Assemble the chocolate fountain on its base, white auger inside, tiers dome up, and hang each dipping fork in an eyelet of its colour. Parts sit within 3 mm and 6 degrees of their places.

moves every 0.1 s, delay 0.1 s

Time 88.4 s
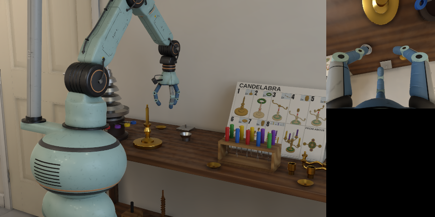C514 R506614745498600502472498596065t500459647i535520646m465520646e469497692

R531544496
R528541497
R522534497500500499500
R515524497
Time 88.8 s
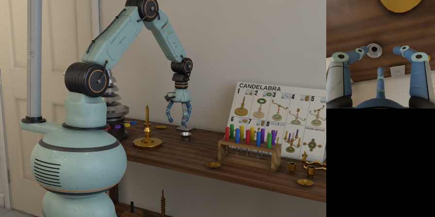C514 R522635743499600501472499596065t500459647i535520646m465520646e481510699

R508514498
R504505500500500499500
R501502500
hold
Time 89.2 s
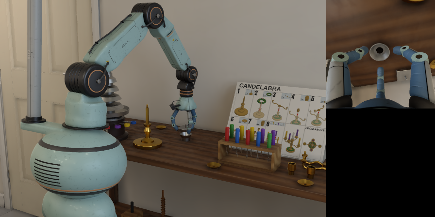C514 R526642742499600500472499596065t500459647i535520646m465520646e485516700

hold
hold
hold
R500503500
R500508499
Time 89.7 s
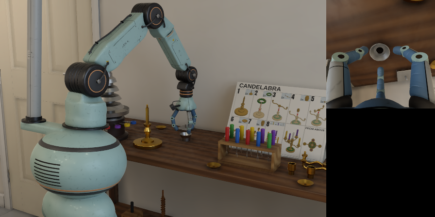C514 R526642742500600500472500596065t500459647i535520646m465520646e485516700

R500515499
R500520498t500506500i495497500m505497500
R500517499t500512500i490494500m510494500
R499510499t500512500i490494500m510494500
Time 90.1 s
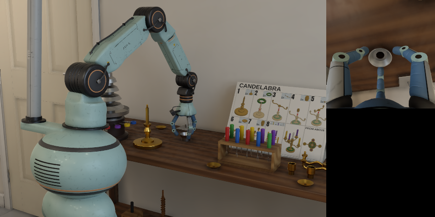C514 R526650742500600500472500596060t500463647i533519646m467519646e487520702

R499504499i490494500m510494500
R500502500t500506500i496498500m504498500
Rt500501500i499500500m501500500
R500500500t500505498i495497498m505497498
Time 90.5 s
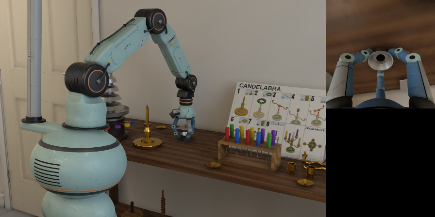C514 R526651742500600500472500596040t500472647i525514647m475514647e488521703

R500499500t500509496i489494495m511493495
R500497500t500511496i486492494m514491494
R499493500
R496482500m512493495
